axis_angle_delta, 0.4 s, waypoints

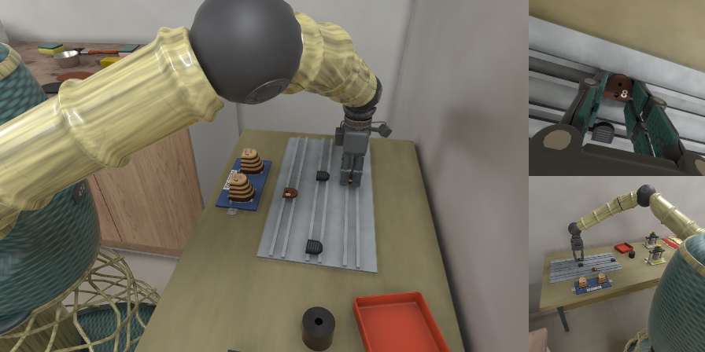R 809 133 27, 0 -1 -100, -29 -96 1, 34. Base. Camera 535 -573 591, 5 79 -61, 99 -10 -4

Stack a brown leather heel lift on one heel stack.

position: -0.8 0.3 3.4; rotation: -0.66 -0.55 -0.51 0.2; gripper: 2.9
base: 0.0 0.0 0.0
